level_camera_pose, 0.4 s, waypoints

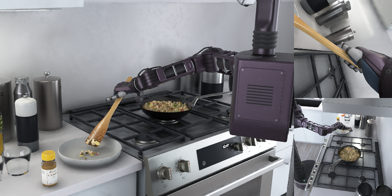R -108 445 1549, -19 84 50, -92 -33 21, 0, tips 54 81 67, 19 39 58, 4 39 55, -10 37 51, -24 40 48. Camera 580, 0 26 96, 100 -2 0
R473611637481584550408467521000t500500500i500500500m500500500r500500500l500500500

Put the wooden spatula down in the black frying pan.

R467598631473568568407464500000t499500500i501501498m500501498r500501499
